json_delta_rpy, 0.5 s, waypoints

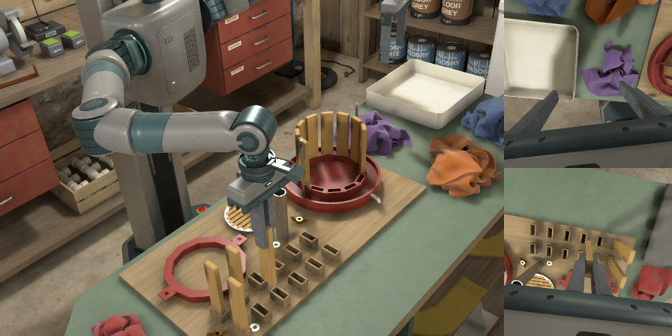R 693 -508 205, 0 0 -100, -22 -97 0, 11. L 666 339 257, 0 0 -100, 0 -100 0, 128. Base. Camera 1143 -1193 967, -46 68 -58, 86 51 -9

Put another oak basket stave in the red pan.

{"right": {"position": {"x": -14.2, "y": 209.3, "z": 15.2}, "rotation": {"roll": -0.1, "pitch": 0.3, "yaw": 7.3}, "grip": 0.00}, "left": {"position": {"x": 0.1, "y": 0.5, "z": -0.3}, "rotation": {"roll": -0.1, "pitch": 0.0, "yaw": 0.0}}}
